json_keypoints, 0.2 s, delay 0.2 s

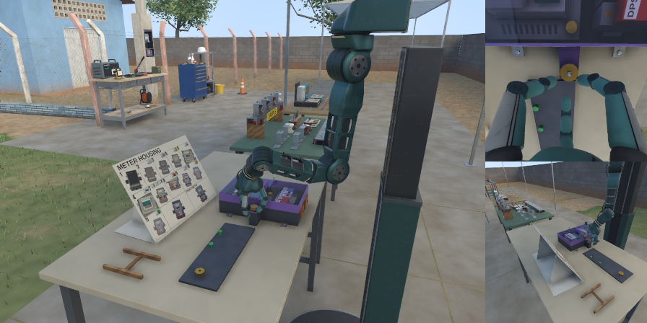R 363 105 75, 0 -12 -99, -87 49 -6, 40, tips 0 -27 153, 26 15 153, -24 14 152. Base. Camera 7 1110 646, 34 -88 -34, -93 -36 0
{"arm": {"points": [362.9, 120.0, 193.8, 389.3, 90.8, 76.5, 337.1, 119.9, 72.8], "thumb": [0.0, -27.0, 152.6], "index": [26.4, 15.3, 153.4], "middle": [-23.6, 13.6, 152.0]}, "base": [0.0, 0.0, 0.000]}

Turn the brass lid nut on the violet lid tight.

{"arm": {"points": [357.7, 87.8, 193.6, 382.9, 59.6, 76.2, 333.2, 87.3, 72.7], "thumb": [0.0, -27.1, 152.3], "index": [23.4, 13.1, 152.9], "middle": [-23.6, 13.7, 151.9]}, "base": [0.1, 0.0, 0.001]}
